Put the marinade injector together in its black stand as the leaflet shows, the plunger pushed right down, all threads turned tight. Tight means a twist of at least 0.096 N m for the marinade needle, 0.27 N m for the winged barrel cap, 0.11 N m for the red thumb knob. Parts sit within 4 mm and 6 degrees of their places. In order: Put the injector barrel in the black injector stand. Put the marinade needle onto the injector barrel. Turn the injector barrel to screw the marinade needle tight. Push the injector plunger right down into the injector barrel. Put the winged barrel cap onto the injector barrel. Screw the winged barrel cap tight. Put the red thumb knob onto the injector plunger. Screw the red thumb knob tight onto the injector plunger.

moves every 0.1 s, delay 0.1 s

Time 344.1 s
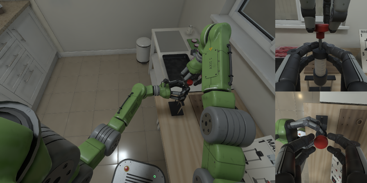C556 R567622350499600500599501516028t518478646i518522647m482523647r482478646e558577275 L566638349600500506506500400002t518507646i518488646m482478646r482520646e469624278

R499499499500502500500t500504500i500494500m500495500r500504500
Rm500495500r500504500
R500499499500502500500t500504500i500494500m500495500r500504500
Rt500504500m500495500r500504500
R500500499500503500500t500504500r500504500
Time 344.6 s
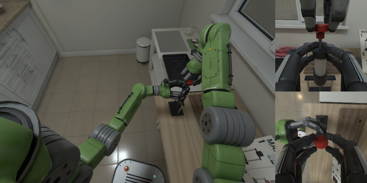C556 R567622350499600500599501513017t518483646i518516647m482517647r482482646e558577276 L566638349600500506506500400002t518507646i518488646m482478646r482520646e469624278

R499501499500510500500t500502499i500493497m500495498r500505498
R499502499500520499500t500505498i500488495m500490496r500510496
R499503499500537500500t500507497i500487495m500488495r500510496
R499504499500552500500t500508497i500487495m500488495r500511496
R500504499500559500500t500510496i500486494m500486494r500513495
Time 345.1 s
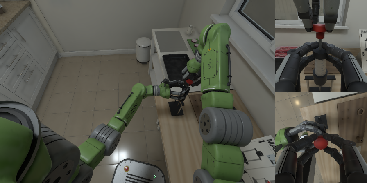C556 R567622350500600500593500462010t518486645i518512645m482512645r482486645e558581276 L566638349600500506506500400002t518507646i518488646m482478646r482520646e469624278

R500503499500561500500t500510495i500484493m500485493r500515493
R499503499500561500500t500510495m500484492r500516493
R499503499500562500500i500484493m500485493r500515494
R499503499499561500500t500510496i500483492m500484493r500516493e500506503
R500503499499561500500i500482492m500483493r500517493e500501503
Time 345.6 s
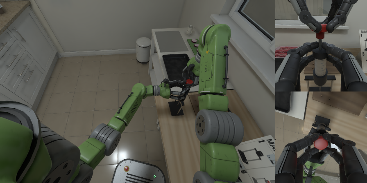C556 R567623350500600501517501402008t519487644i518511645m482511645r482487645e558587278 L566638349600500506506500400002t518507646i518488646m482478646r482520646e469624278

R500503500500561500500e500501502
R500503500500561500500m500483492e500502502
R500503499500561501500e501501502
R500503499500561500500e500502502
R500503499500561500500e501502502
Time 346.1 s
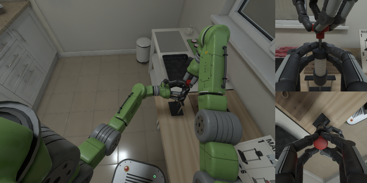C556 R567623350500600500419500441007t519488645i518511645m482511645r482487645e558587278 L566639350600500506506500400002t518507646i518488646m482478646r482520646e469624278

R500502499500561500500e500502502
R500503499500561501500t499510496i500483493m500484493e501501502
R500503500500561500500e501501502
R500503499500561500500e500500501 Le500501501
R500503499500561500500e501502502 L500499499500500500500
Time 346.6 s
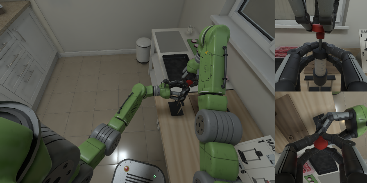C556 R567623350501600500411501546007t519488645i518511645m482511645r482487645e558587278 L566639349600500506506500400002t518507646i518488646m482478646r482520646e469624278

R500503499500561501500e501503502
R500503499500561501500t499509496i501484493m501485493r501516493e501503502
R500503499500561500500e500501500
R500503498500561500500e500502501
R499503498500561500500e500504501
